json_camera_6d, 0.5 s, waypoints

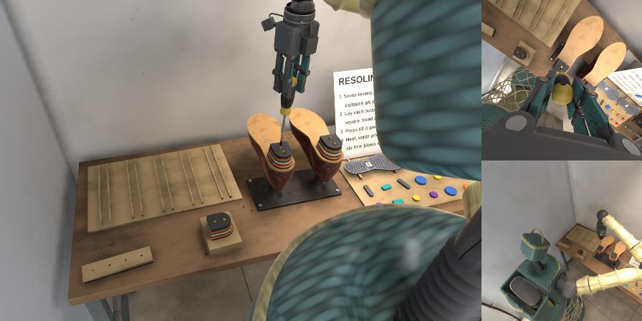R 114 -179 827, -3 74 68, 80 -39 46, 30. Base. Camera 822, 3 -74 -67
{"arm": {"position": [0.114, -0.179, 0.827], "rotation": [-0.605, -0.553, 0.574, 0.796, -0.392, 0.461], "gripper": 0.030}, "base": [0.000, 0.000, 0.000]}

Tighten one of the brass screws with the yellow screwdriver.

{"arm": {"position": [0.116, -0.173, 0.835], "rotation": [-0.365, -0.636, 0.680, 0.931, -0.228, 0.286], "gripper": 0.000}, "base": [0.000, 0.000, 0.000]}
